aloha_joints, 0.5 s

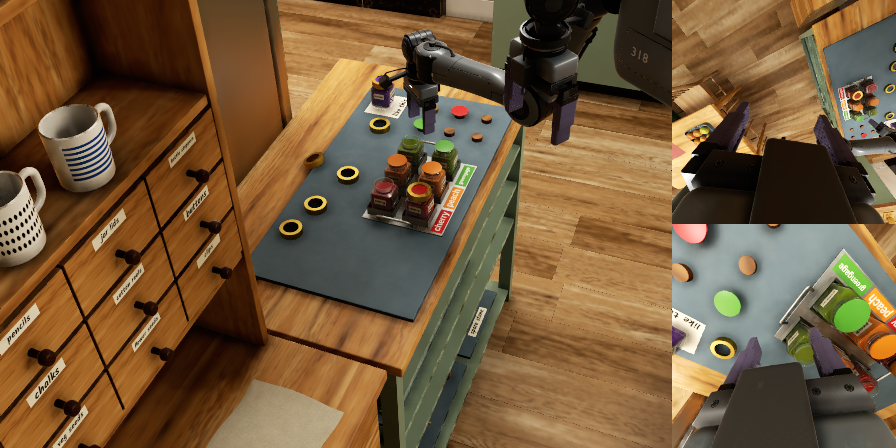R joints 2 11 80 78 23 -90 86, 90 -693 117, 0 1 -100, 14 99 0, 70. L joints 152 1 -115 116 -38 45 -147, 316 -54 583, 0 0 -100, 0 -100 0, 94. Torso joints 696. Base. Camera 1048 714 1333, -33 -66 -67, -86 51 -8
[2.648, 0.011, -2.006, 2.016, -0.665, 0.792, -2.567, 1.00, 0.035, 0.190, 1.389, 1.366, 0.396, -1.564, 1.495, 0.75, 0.696, 0.000, 0.000, 0.000]

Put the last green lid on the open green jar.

[2.649, 0.011, -2.008, 2.016, -0.666, 0.794, -2.569, 1.00, -0.025, 0.491, 1.587, 0.847, -0.061, -1.339, 0.947, 0.75, 0.696, 0.000, 0.000, 0.000]
